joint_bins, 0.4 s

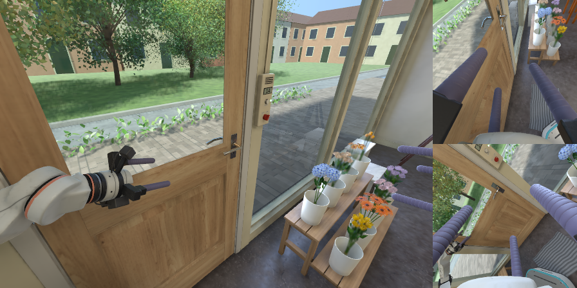R joints 144 106 68 123 91 60 -19, 554 -400 1211, 82 48 -30, 47 -88 -11, 116. L joints 137 92 63 140 59 52 20, 560 248 1132, 82 -40 -42, -44 -90 0, 87. Torso joints 676. Camera 144 11 1465, 89 11 -45, 12 -99 0

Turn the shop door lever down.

128 128 128 128 128 128 128 255 116 66 123 108 82 131 206 160 128
